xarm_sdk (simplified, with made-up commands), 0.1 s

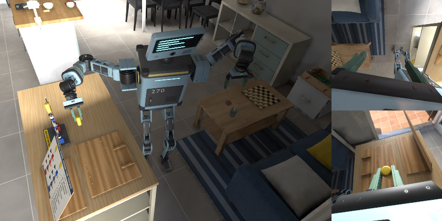R 246 -584 307, 70 17 -69, 24 -97 1, 25. L 334 367 513, 0 0 -100, 0 -100 0, 110. Base. Camera 1307 -389 1403, -67 23 -71, 25 97 8
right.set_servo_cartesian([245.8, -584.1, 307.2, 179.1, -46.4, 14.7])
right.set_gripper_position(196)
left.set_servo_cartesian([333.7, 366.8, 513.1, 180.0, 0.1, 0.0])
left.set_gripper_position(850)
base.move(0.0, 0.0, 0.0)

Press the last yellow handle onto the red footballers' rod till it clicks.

right.set_servo_cartesian([202.7, -611.6, 340.9, 179.4, -46.5, 14.7])
right.set_gripper_position(2)
left.set_servo_cartesian([333.7, 366.6, 513.0, 180.0, 0.1, 0.0])
